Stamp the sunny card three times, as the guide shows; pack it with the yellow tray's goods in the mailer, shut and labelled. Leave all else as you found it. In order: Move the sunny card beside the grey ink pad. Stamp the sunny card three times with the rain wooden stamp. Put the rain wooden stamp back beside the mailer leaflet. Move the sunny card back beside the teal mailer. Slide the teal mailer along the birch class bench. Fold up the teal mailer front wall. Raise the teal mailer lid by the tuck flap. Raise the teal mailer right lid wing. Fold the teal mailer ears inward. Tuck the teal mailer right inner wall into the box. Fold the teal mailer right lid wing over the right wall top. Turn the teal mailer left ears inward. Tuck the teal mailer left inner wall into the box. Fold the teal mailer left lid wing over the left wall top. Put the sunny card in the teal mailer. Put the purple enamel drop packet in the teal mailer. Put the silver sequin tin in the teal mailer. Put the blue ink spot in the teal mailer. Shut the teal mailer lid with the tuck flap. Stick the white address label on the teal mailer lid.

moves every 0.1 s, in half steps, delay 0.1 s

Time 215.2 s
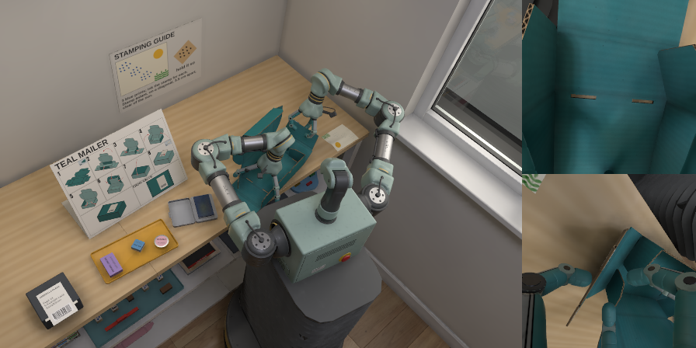C553 R585852573478593471443463426059t500465638i533519641m467519641e659811558 L545875519480598490402480501142t500608627i595445629m404445628e490818501

R551486570467500527500
R553514572471500525500 Li501499499
R538542551481500517500
R517558521490500508500 Lt500501500
R492552490 Lt500501500
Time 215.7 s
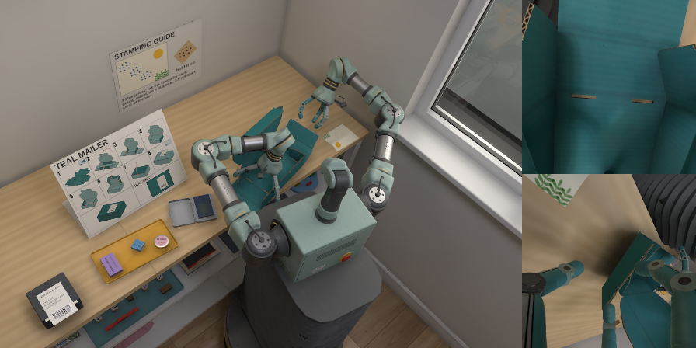C553 R594854585464581454451442435072t500456647i538522646m462522646e660815559 L545875519480598490402480501142t500608627i596445628m405445629e490818501

R477532473
R471500463 Lt500499501
R469478459
R460460447 Lt500498501
R450456436 Lm518509513
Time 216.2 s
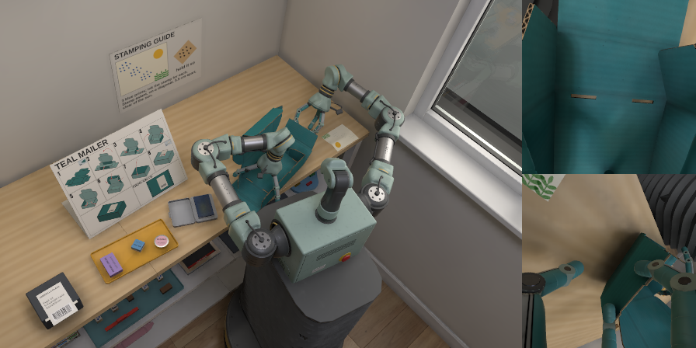C553 R589857579464581454451441436072t500456646i538522646m462522646e661819559 L545875519480598490402480501142t500610627i596445628m404445629e490818501

R439464424502500498500e488484502
R439476422506500496500e484490505
R441492426510500494500e482492505
R448504436514500494500 Lm517509513
R458514447518500493500
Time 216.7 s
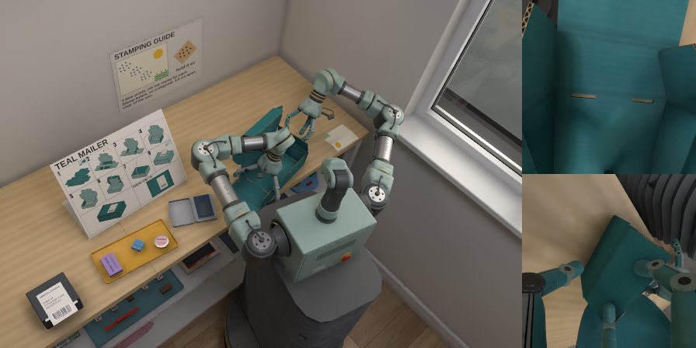C553 R577852564466584457449446433072t500456646i538522646m462522646e660817559 L545875519481598490402481501142t500609627i596445628m405445629e490818501

R467520459522500491500i500501501
R477526469524502491500
R481532477526502489500i501501501
R485534483528502489500 Lm517509513
R490536486528502489500 Li499500501
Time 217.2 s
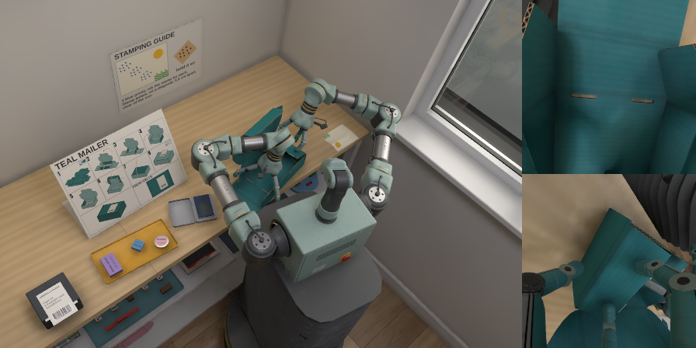C553 R571858556473593474445463425071t500456646i538521647m462522646e655815560 L545875519481598490402481501142t500609627i596445628m405445629e490818501

R492536490528502489500
R496538492528504489500i501501500 Li499501501
R498534498528502489500
R504532504526504491500 Lm516508512
R506526508520502493500 Lm516508513
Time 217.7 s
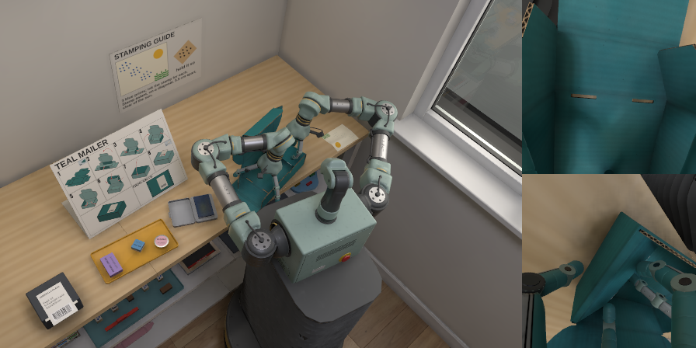C553 R571865555479597492442481421073t500456646i538524646m462522646e653814560 L545875519481598490402481501142t500609627i595445629m405445629e490818501

R508522510514502494500
R506514508i500497500
R504506504504500498500
Ri500496501 Lm517509513
R500500500502500500500 Lt500501500
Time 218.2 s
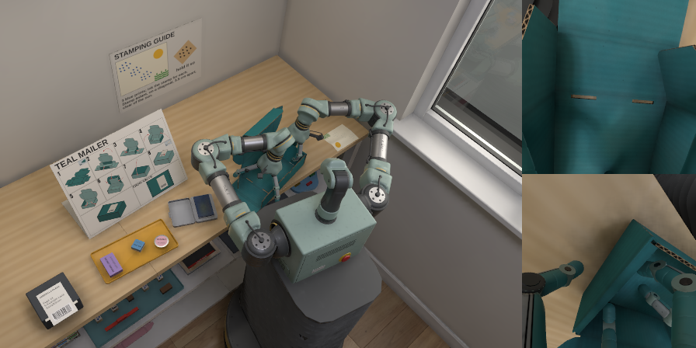C553 R572868557482598500441489420073t500456646i538524646m462522646e652814560 L545875519480598490402480501142t500609627i595445629m404445628e490818501

Ri500495500 Lt500501500
Lt500500501m517509513
Rt500504495i497495495m503498495 Lt500499501i501499500
R494504504500500498500t500505494i496496495m504497494
R490508508500500496500t500505494i495496494m504498494
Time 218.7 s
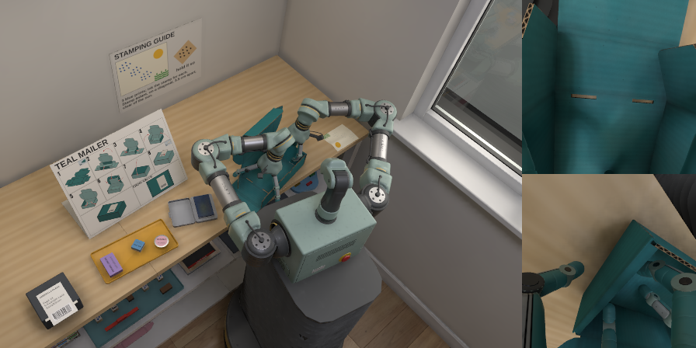C553 R572868557482598500440490420069t500458644i538523645m464521644e652814560 L545875519480598490402480501142t500610627i598443626m404445628e490818501

R484512511498500494500t500505494i495496494m504498494 Lt500498501i496502504m517508513
R482514511498500494500t500504495i494495494m504498494 Li494503505
R480514511498500494500i494495494m504498494 Li493504505m518507513
R484514511498500494500i494495494m499500500 L494522494t500499500i495503504
R488508506t500501499i495495495 Li498501501
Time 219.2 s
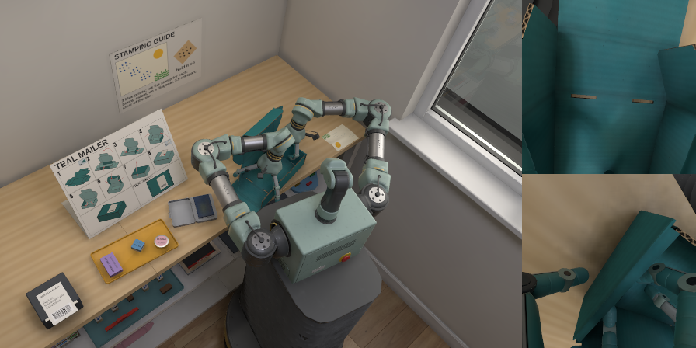C553 R569871559487599499440491421055t500465636i531520637m471518635e648814561 L545875519480598490402480501142t500609627i592446631m404445628e490818501

R496504504500500498500t500502498i495495497 Li502499498
R498500500t500503497i495495498
Rt500503498 Li503498497
Rt500503499 Lt500501500i504498497
Li505497496
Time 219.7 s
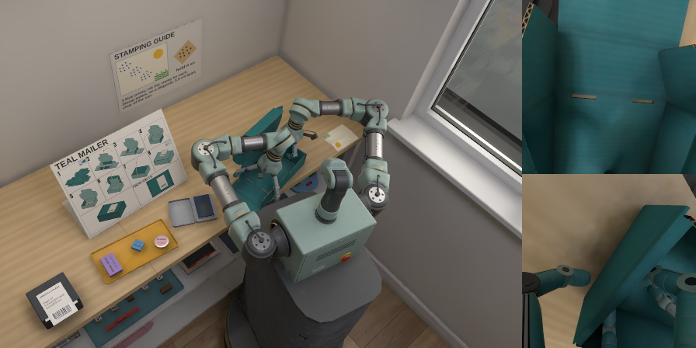C553 R568872559488599498440491421051t500469633i527517634m468518637e645814562 L545875519481598490402481500142t500608627i592447631m405445628e490818501

Rt500502499 Li505497496
Li503498497
Ri502499500
Rt500501500
Rt500499502i498497499m505497499 Li501500499
Rt500505498i489492494m515491494 L494520494i501500499
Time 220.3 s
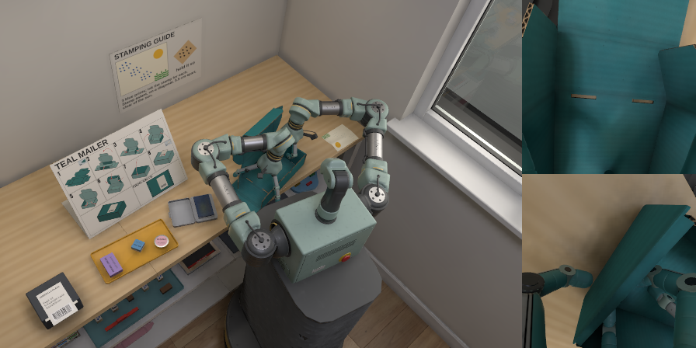C553 R568872560488599499440491421050t500471632i527518634m468518637e645814562 L545875519481598490402480501142t500609627i596444628m405445628e490818501

Rt500513494i479486487m524486487 L488518496482504509500
Rt500518490i475484482m527484482 L482514499480510509500
Rt500513493i483489488m519488487 L482504501479514521500i501500499
Rt500516493i484489491m515490487 L488496500477512533500
Rt500515494i489491496m510493492 L500498494481500535500m517509513
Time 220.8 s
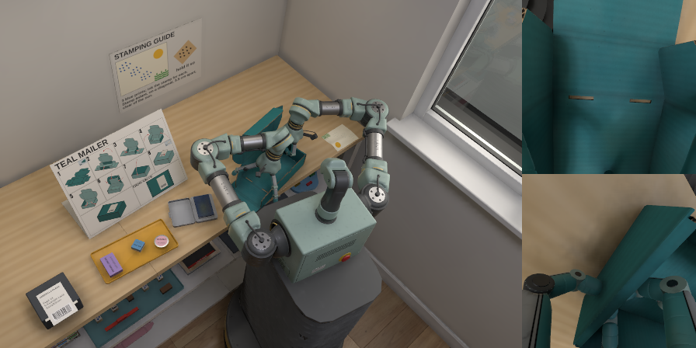C553 R568872560488599499440492421009t500483627i507507622m493506625e645814562 L543875520479597489402480506142t500609627i596445628m404444628e490816501

Rt500516493i488491494m511492491 L510504488485486527500
Rt500517492i486489490m513490489 L515510481491476516500
Rt500517490i485487487m514488487 L517512479492472512500i500499500
Ri485487486m514488486 L521512479492468508500
L525512481492464506500
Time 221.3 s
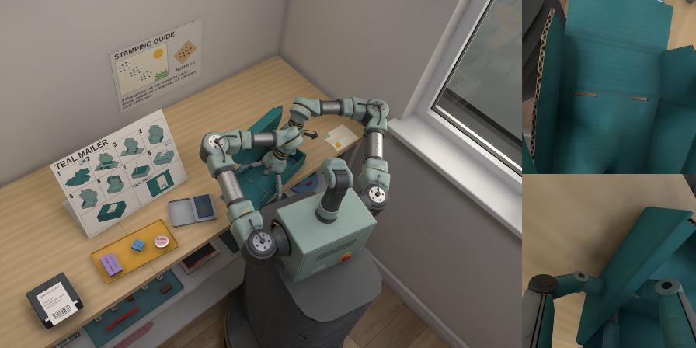C553 R568871560488599499440492421007t500486630i505507627m493507628e645814562 L546872518469594486405468496142t500609627i596445628m405444629e499812504

L529510483494460502500m515509512
Ri485486484m514488485 L527508483494460502500
L520498487498472502500
L508482492498484502500m513508511
L500446494498494502500
